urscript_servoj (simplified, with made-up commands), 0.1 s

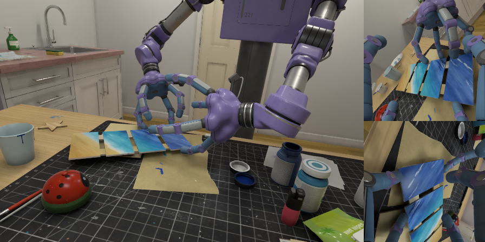R joints -22 47 119 71 -54 41, 511 -303 847, 58 40 -71, 81 -32 48, 119, tips 0 -70 179, 69 0 178, 0 69 178, -66 1 179. L joints 51 -18 21 97 -105 21, 606 -223 910, -31 -92 -25, -95 31 6, 191, tips 0 106 179, 105 0 179, 0 -105 179, -107 1 178. Camera 1162 -98 1124, -91 -19 -37, -23 97 7
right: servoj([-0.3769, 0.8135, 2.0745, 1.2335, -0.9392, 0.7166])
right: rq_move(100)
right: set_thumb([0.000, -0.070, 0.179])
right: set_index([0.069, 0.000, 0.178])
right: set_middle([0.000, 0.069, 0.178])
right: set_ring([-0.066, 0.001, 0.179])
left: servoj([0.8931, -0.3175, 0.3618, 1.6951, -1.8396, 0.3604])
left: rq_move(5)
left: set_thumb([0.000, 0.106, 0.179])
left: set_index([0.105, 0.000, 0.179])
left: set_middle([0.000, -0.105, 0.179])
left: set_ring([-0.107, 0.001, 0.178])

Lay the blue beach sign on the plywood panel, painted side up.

right: servoj([-0.3805, 0.7989, 2.0726, 1.2200, -0.9084, 0.7051])
right: rq_move(120)
right: set_thumb([0.000, -0.063, 0.178])
right: set_ring([-0.062, 0.001, 0.179])
left: servoj([0.8966, -0.3207, 0.3265, 1.7372, -1.8377, 0.3590])
left: set_thumb([0.000, 0.106, 0.178])
left: set_index([0.106, 0.000, 0.179])
left: set_middle([0.000, -0.106, 0.179])
left: set_ring([-0.092, 0.012, 0.182])
